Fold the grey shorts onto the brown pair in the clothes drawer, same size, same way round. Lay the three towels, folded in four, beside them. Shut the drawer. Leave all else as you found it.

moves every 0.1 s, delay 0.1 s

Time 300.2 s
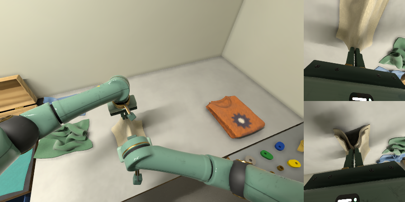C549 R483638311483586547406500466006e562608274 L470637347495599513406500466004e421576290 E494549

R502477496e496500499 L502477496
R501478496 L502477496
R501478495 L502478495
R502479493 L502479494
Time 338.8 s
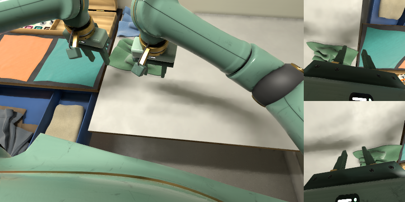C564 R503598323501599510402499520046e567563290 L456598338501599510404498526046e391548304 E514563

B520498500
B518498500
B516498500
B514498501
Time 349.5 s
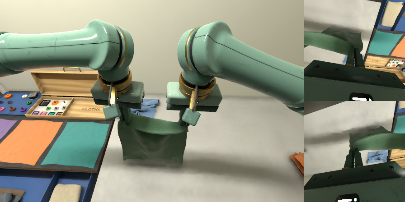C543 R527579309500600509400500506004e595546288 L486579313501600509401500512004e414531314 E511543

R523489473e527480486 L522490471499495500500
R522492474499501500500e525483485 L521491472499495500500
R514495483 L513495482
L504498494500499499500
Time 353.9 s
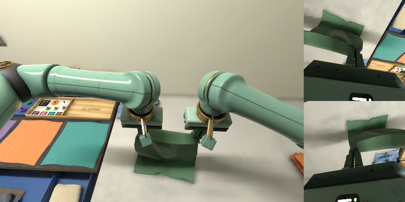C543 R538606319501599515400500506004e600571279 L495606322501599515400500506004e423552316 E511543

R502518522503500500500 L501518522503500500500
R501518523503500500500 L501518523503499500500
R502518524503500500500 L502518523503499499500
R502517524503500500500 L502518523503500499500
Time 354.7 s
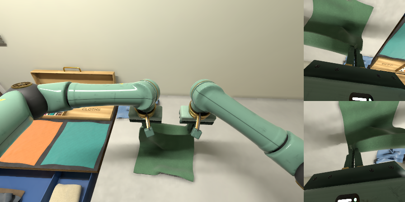C543 R540623341501598521400500507004e589582278 L496623343501598521400500507004e426564314 E511543

R502517526504500499500 L502517526
R502516526 L502517526503500500500
R502516526503500500500 L502517526503500500500
R502516527504500500500 L502517526503500500500
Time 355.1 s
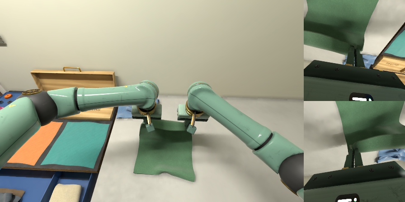C543 R540631352502597524400500507004e583583281 L497631355501597525400499506004e430569314 E511543

R502515526 L502515525503500499500
R502509517 L501509516
R501501506502500500500 L500502506
L500498501501499500500
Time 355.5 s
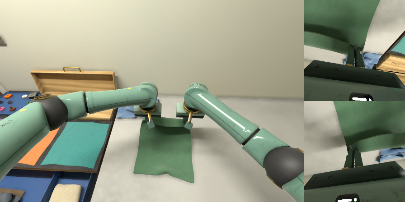C543 R541636359502596527400500506004e578582282 L498636362502596527400500507004e434571313 E511543

hold
hold
L499500500
hold
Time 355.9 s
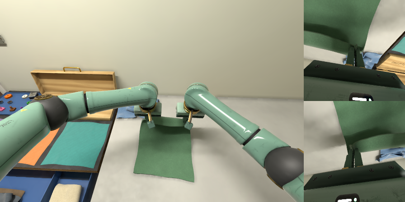C543 R541636359502596527400500506004e578582282 L498636362502596527400500506004e434571313 E511543

R500499500
R499499501 L498500500
hold
hold
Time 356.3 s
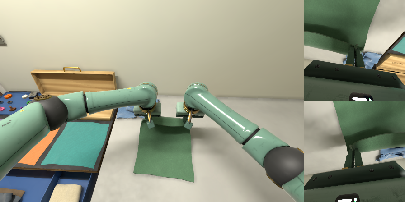C543 R541635359502596527400500506004e578582283 L497636362502596527400500506004e433571313 E511543

hold
R500500497 L499499497
R499499487499501500500 L498498487499500501500
R499497475498501500500 L496497476498500501500
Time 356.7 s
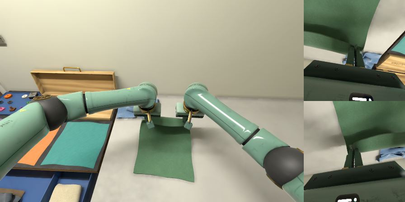C543 R540635357502596527400500507004e579583281 L497636360502596527400500506004e432571313 E511543

R499498470497501500500 L496498470498500501500
R499500470497501500500 L496500471497500501500
R498502473497501500500 L496502473497500501500
R499504473497501500500 L496504473497500501500
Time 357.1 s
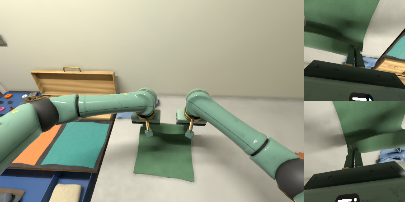C543 R539635345501597524400499508004e585587277 L496635348502597523400500507004e427571312 E511543

R499506474497501500500 L497505474497501501500
R499507475497500500500 L497507475497501501500
R500508476496500500500 L497508477497500501500
R499510477496501500500 L497510478497500501500
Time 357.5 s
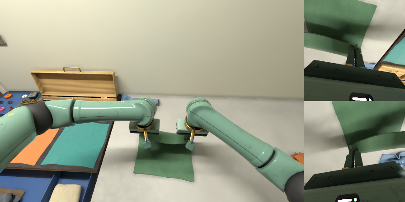C543 R538638334500598520400499508004e589591272 L495638337501598519400500508004e424573311 E511543

R500512479497501499500 L497512479497500501500
R500513480497501499500 L497513481498500501500
R500514481497501500500 L497513482498501501500
R500515482497501500500 L497515483497501501500
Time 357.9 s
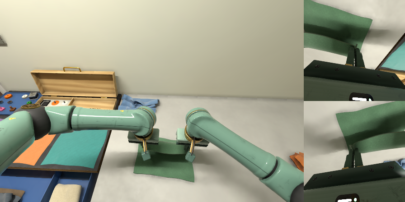C543 R538644326501599515400499509004e591594268 L494644329501599516400500510004e423576309 E511543

R500517483497501500500 L498517485497500500500
R501518485 L498518487497500501500
R501519487498501499500 L498519488
R500520488497501500500 L498520490498500501500
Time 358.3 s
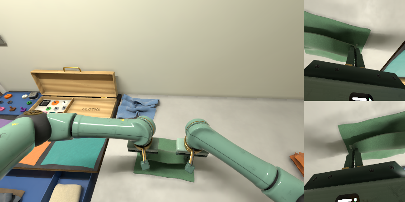C543 R537651319500599512401499511004e591597264 L494651323501599512401500510004e424581307 E511543

R500521489497501500500 L498521492497501501500
R501521491498501500500 L498520493
R501513495 L498513497499500500500
R502505498499501499500 L499505499
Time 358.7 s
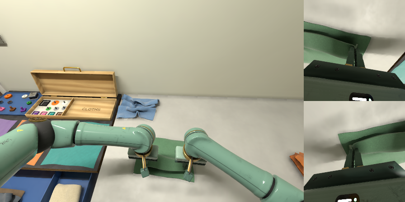C543 R537659316500600509401499512004e590600261 L493659320501600508401500511004e424584304 E511543

hold
hold
R501503499 L498504499
R501507499 L499507499
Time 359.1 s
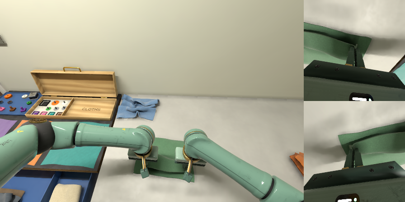C543 R537660315500600508401499512004e590600261 L494660320501600508401500511004e424585304 E511543

R501509499 L499509499
R501509499 L499509499
R501509498 L499509498
R501509498500500500514 L499509498500500501514
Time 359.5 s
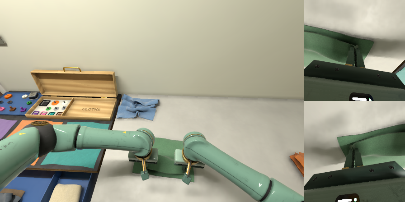C543 R537664315500600508401499512004e589601260 L494663320501600508401500511004e425587303 E511543

R503506499500500500507 L498506499500500501507
R504502499500500500505 L497502500
R504500499 L496500500500500500507
R504499499500500500507 L496500500500500500514
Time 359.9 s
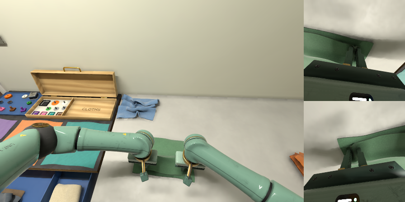C543 R538665314500600508401499512018e589602259 L492665320500600508401500511018e425587303 E511543

R504499500 L495500500
R504500500500500500507 L496500501500500500507
R504500500 L496500501
R504500499500500500507 L496500500500500500507
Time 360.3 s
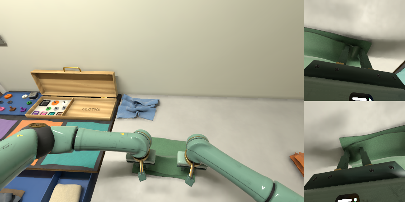C543 R540665314500600508401499512032e591601259 L491665320501600508401500511032e423587302 E511543

R504500499 L496500500
R504500499500500499507 L496500500500500500507
R504500499 L495500500
R504500499 L495500500
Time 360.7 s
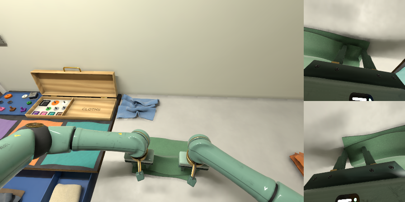C543 R542665314501600508401500512046e592601258 L489665320501600508401500511046e422586302 E511543

hold
hold
hold
R499487499502499500500 L501488502
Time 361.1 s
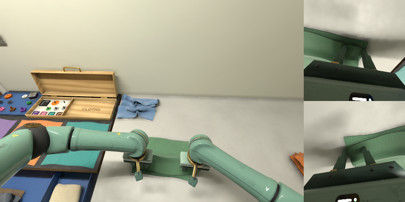C543 R542665314501600508401500512046e592601258 L488665320501600508401500511046e421586302 E511543

R499475497505498500500 L501476505500499500500
R499471494506498499500 L503472509500498500500
R498474490505498499500 L505474513500497500500
R497476487505498499500 L506476519500497500500
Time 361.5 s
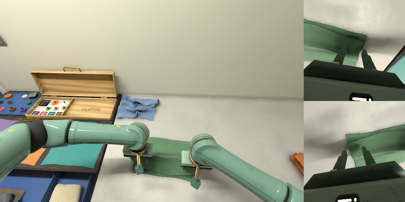C543 R542654312501599516400500509046e597599257 L489654324501600508400500508046e420581305 E511543

R496478486505498499500 L506479522500498500500
R498487491 L504488514
R499495497500499500500 L502495505
hold
